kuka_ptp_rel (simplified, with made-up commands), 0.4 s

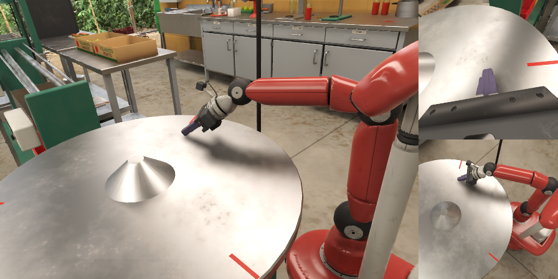R joints -24 -6 3 99 16 34 160, 506 277 875, 64 50 -58, 62 -78 0, 0. Torso joints 173. Camera -202 722 1292, 70 -53 -48, -64 -77 -8

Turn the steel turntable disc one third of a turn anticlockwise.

PTP_REL {A1 0.26, A2 -4.42, A3 0.83, A4 -4.20, A5 -0.02, A6 1.65, A7 1.92}
GRIP(51.8)
